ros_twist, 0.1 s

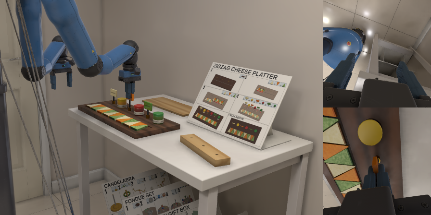R 490 110 95, 0 0 -100, 98 18 0, 7. L 252 462 92, 0 0 -100, 94 34 0, 85. Base. Camera -188 -1522 520, 45 86 -26, 89 -46 2

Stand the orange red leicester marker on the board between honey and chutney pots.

right_twist: {linear: {x: 0.001, y: 0.001, z: -0.031}, angular: {x: 0.00, y: 0.00, z: 0.00}}
right_gripper: {position: 0.004}
left_twist: {linear: {x: 0.000, y: 0.000, z: 0.000}, angular: {x: 0.00, y: 0.00, z: 0.00}}
left_gripper: {position: 0.085}
cmd_vel: {linear: {x: 0.000, y: 0.000}, angular: {z: 0.00}}
